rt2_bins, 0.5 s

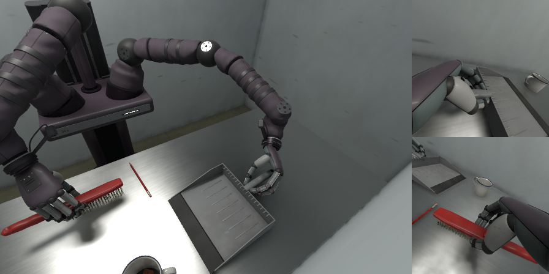R 567 -148 76, 1 28 -96, 99 13 4, 30, tips 16 19 139, 21 64 140, 4 63 140, -13 63 137, -27 62 121. L 768 310 57, 6 -84 -53, -100 -3 -6, 16, tips 15 -26 140, 21 -57 140, 4 -57 140, -12 -52 135, -28 -53 120. Camera 994 -34 608, -60 42 -68, 54 84 5

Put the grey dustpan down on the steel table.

0 128 128 119 128 128 128 221 127 109 135 129 138 132 128 132 130 128 130 129 128 128 128 128 128 122 128 128 128 251 126 146 135 129 118 133 128 122 131 128 128 128 128 128 128
